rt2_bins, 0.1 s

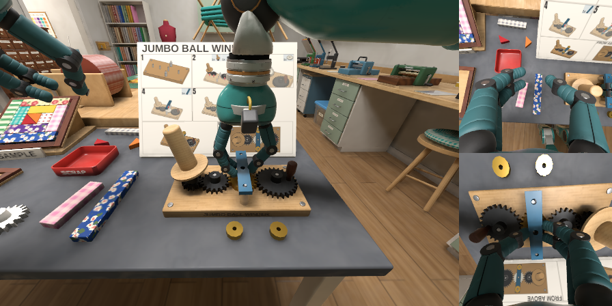R 448 -25 64, 0 0 -100, -1 100 0, 17, tips 0 -17 145, 12 17 147, -12 17 146. L 449 244 205, 59 1 -81, 2 -100 1, 31, tips 0 24 145, 12 -24 147, -12 -24 147. Base. Head 0 32. Camera 197 0 251, 85 0 -53, 0 -100 0

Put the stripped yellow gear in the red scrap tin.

0 128 126 134 128 127 128 250 128 128 128 128 128 128 128 128 128 128 123 131 128 129 128 192 128 128 128 128 128 128 128 128 128 128 128 128 128 128
